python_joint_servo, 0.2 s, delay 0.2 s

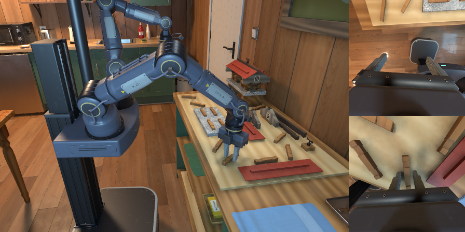R joints 6 57 3 73 -29 52 -27, 582 -224 34, 0 0 -100, 67 -74 0, 32. L joints 6 -7 -4 113 -21 72 -3, 317 330 284, 0 0 -100, 0 -100 0, 110. Torso joints 538. Base. Camera 345 -1008 610, 1 90 -44, 100 -2 -1
right.servo_j([0.096, 1.002, 0.060, 1.278, -0.513, 0.907, -0.475])
right.gripper.move(0.032)
left.servo_j([0.097, -0.122, -0.074, 1.971, -0.373, 1.252, -0.059])
left.gripper.move(0.110)
torso.move(0.538)
base.move(0.000, 0.000, 0.000)

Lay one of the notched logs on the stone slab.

right.servo_j([0.100, 1.014, 0.060, 1.271, -0.517, 0.902, -0.483])
right.gripper.move(0.000)
